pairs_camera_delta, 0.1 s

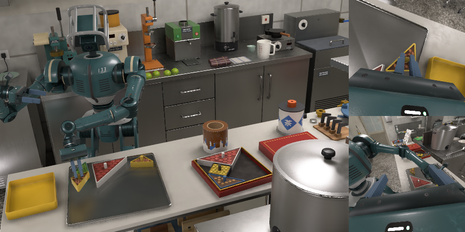R -602 -85 1715, 98 13 16, 11 33 -94, 110. L -406 250 1622, 28 94 -20, -92 21 -32, 13. Base. Camera 1008, -6 -90 -43

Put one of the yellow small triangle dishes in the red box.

R: position x=+0 y=+0 z=+0 | L: position x=-1 y=-20 z=-9 rotation rx=+0.0 ry=-0.1 rz=-0.1 grip=-12
